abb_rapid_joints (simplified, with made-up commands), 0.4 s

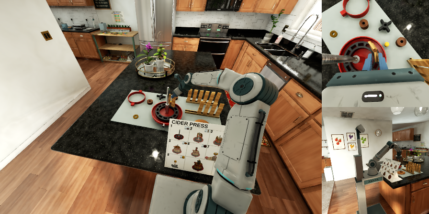R joints 17 44 42 87 -9 34 -41, 688 199 177, 29 44 -85, 85 -53 2, 18. Torso joints 613. Base. Head 11 44. Camera 5 166 714, 71 14 -70, 19 -98 0
MoveAbsJ [16.9,43.8,42.2,86.7,-9.4,34.2,-41.5], v10, fine, tool0;
g_MoveTo 17.8;
Set_torso [613.3];
Set_base [0.0,0.0,0.0];
Set_head [11.0,44.0];

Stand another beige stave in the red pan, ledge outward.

MoveAbsJ [16.7,35.1,39.1,89.5,-6.8,34.4,-31.8], v150, fine, tool0;
g_MoveTo 33.8;
